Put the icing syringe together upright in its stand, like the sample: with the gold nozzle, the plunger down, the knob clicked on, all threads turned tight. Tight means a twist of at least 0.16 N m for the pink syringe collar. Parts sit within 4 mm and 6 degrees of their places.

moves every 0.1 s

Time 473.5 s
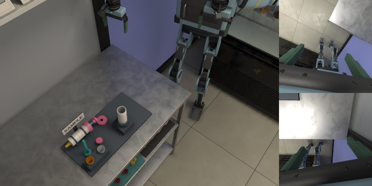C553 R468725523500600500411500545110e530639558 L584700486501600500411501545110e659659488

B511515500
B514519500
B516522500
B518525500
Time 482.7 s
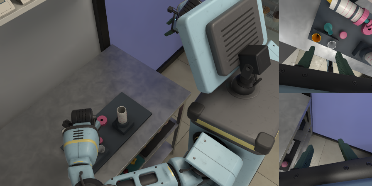C553 R539751552451578538517466592066e552662470 L446758370501600500547500588056e465688297

R505509512515488504500e488537504 L481539477500497501500
R506507510514488504500e490539503 L488532486500498501500
R507507508514487503500e492541504 L496525495500499500500
R506505507514487503500e495540503 L499512500
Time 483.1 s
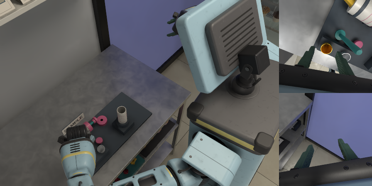C553 R542754556439567543502447585066e548678471 L441772363500600500544500590056e465693295

R507506505514488503500e497542503
R507504504514488503500e500541503
R508504502514487502500e503541503
R508502501514487502500e505541503
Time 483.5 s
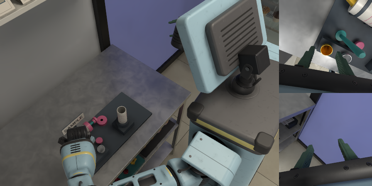C553 R545756558429556543489431571066e548696472 L441773363500600500544500590056e465693295

R508500500514487503500e507540502
R509499497513488502500e509542501
R511496495513488502500e511544498
R512492491514488502500e513545496
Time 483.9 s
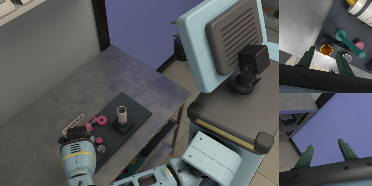C553 R548755557420545538479418552066e551715472 L441773363500600500544500590056e465693295

R511490488513488502500e514540495
R506493491508492502500e510524497 L500500500
R503497497
hold
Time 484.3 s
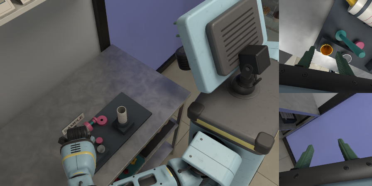C553 R551752553414539534475411539066e555726471 L441773363500600500544500590056e465693295

hold
L502509501
L503518502
L502519501
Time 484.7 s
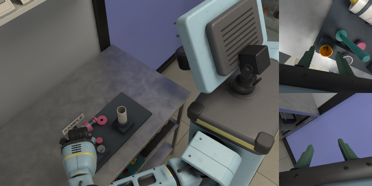C553 R551752553414539534475411539066e555725471 L442777363500600500544500590056e465695296

L500514500
L500508500
hold
hold
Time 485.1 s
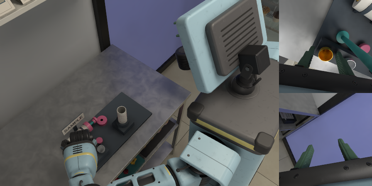C553 R551752553414539534475411539066e555725471 L442781363500600500544500590056e465696297

L500500500500499500460
L500500500500499500460
L500500500500500500460
L500500500500500500462
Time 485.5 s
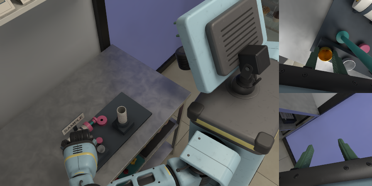C553 R551752553414539534475411539066e555725471 L442781364500600500544500590034e465696297

hold
hold
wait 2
L500491500
L500480500
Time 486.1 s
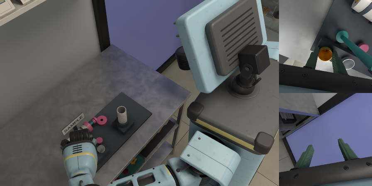C553 R551752553414539534475411539066e555725471 L442778364500600500543500590034e465696296

L502468504
L507463510
L515466522
L523474533e493487521
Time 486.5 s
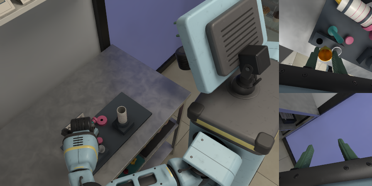C553 R551752553414539534475411539066e555725471 L446764370500600500543500590034e465691297

L526477538e492487528
L526476538e493488529
L526477537e493489531
L526478537e494489533
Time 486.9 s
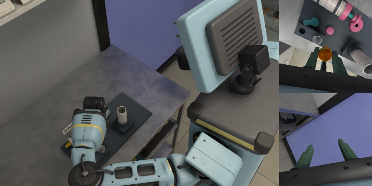C553 R551752553414539534475411539066e555725471 L457754387500600500543500590034e461686310

L526477538e496489534
L526475538e499488536
L526477537e501488537
L526478538e502488538
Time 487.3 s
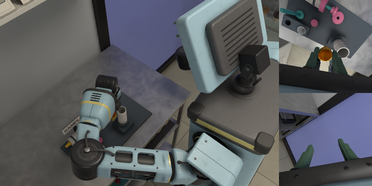C553 R551752553414539534475411539066e555725471 L469743403500600500543501590034e461681326

L525480536e504489537
L522485532e505492533
L514498520e504498521
L506512508e500505509
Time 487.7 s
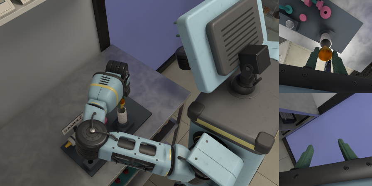C553 R551752553414539534475411539066e555725471 L477740414499600499543501590034e462677339

L501511501e499505502
hold
L499499500501501500500
hold
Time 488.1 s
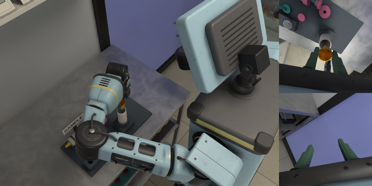C553 R551752553414539534475411539066e555725471 L477742415500600500544500590034e462679340

hold
L499507500
L499516500
L500522499
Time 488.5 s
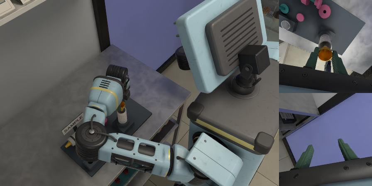C553 R551752553414539534475411539066e555725471 L476746415500600500544500590034e462681340

L500523499
L500518500
L500512500500500500512
L500506500
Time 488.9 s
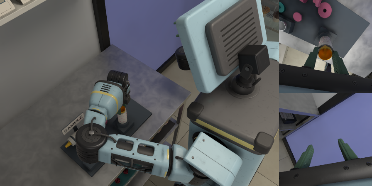C553 R551752553414539534475411539066e555725471 L476753414500600500544500590038e462685340

hold
hold
hold
hold
L496493497500500500490
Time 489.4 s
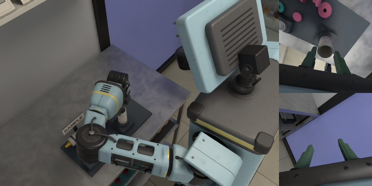C553 R551752553414539534475411539066e555725471 L476754414500600500544500590046e462685340

L491487492
L481489483
L471495474
L464497468e498497465
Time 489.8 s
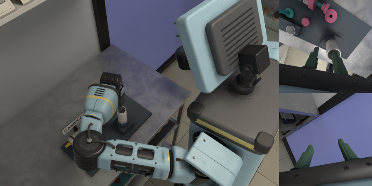C553 R551752553414539534475411539066e555725471 L468750407500600500544500590036e460684332

L462497466
L462497466
L463498466
L463497466
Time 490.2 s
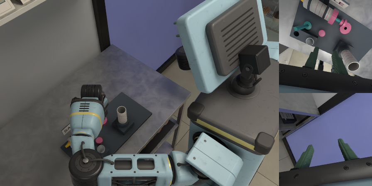C553 R551752553414539534475411539066e555725471 L454749394500600500544500590036e461684317

L463498466
L465500468
L469504472e503500483
L481511483
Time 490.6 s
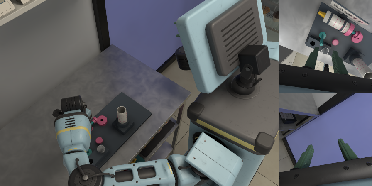C553 R551752553414539534475411539066e555725471 L437749379501600500544499590036e462685307

L492514494
L499510499
hold
L500501500
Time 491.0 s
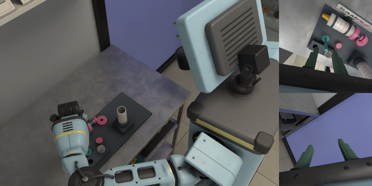C553 R551752553414539534475411539066e555725471 L435753377500600500544500590036e462686306

hold
L500501501
L501508501
L502516501
